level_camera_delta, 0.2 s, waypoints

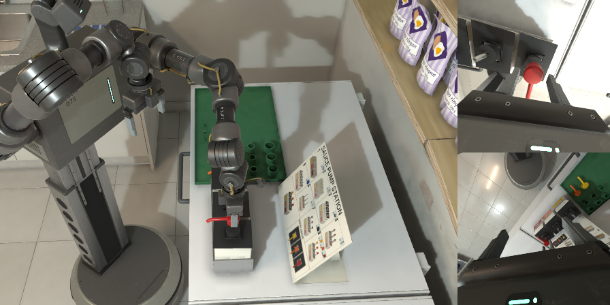R -235 892 943, 0 100 0, 58 0 82, 110. L 17 1162 796, 1 100 0, 6 0 -100, 55. Base. Camera 1434, 0 74 67, 100 0 0

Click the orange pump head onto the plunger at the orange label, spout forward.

R499500501 L500470530501501499500 B500500500
